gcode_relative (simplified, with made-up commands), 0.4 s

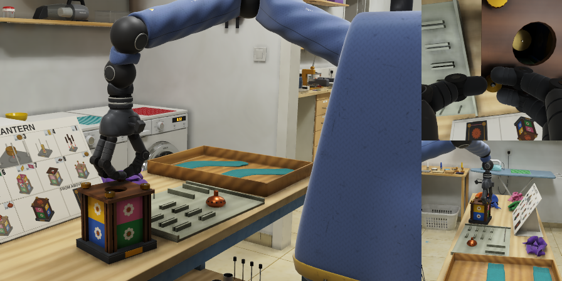R 692 75 160, 0 0 -100, 18 98 0, 7, tips 0 -17 158, 15 8 158, -15 17 161. Camera -242 975 506, 58 -79 -19, -80 -59 2

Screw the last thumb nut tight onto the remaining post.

G91 G1 X0.4 Y0.0 Z-1.4 A0.1 B0.1 C-0.7 S10.5
M100 (thumb) 0.0 -13.4 5.5
M100 (index) 0.0 1.5 -1.2
M100 (middle) 0.0 22.1 13.2
